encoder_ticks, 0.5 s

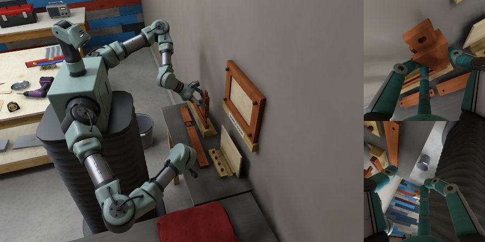R joints 50 65 -57 118 129 -80 -121, 382 -201 969, -7 64 -76, -99 -11 0, 37, tips 0 -62 147, 7 4 147, -8 4 147. L joints 106 28 -126 127 59 -90 -119, 553 136 1013, 76 2 -65, 9 -99 7, 26, tips 0 52 146, 5 -3 147, -5 -3 147. Torso joints 417. Base. Camera 366 -965 1841, 5 76 -65, 99 -11 -5
2622,2790,1397,3389,3515,1134,670,37,0,-62,147,7,4,147,-8,4,147,3252,2371,609,3497,2722,1020,695,26,0,52,146,5,-3,147,-5,-3,147,417,0,0,2048

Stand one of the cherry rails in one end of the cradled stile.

2626,2791,1397,3391,3518,1132,673,36,0,-62,147,7,4,146,-7,4,147,3230,2373,613,3495,2709,996,700,40,0,25,141,-25,14,120,26,15,120,414,0,0,2048
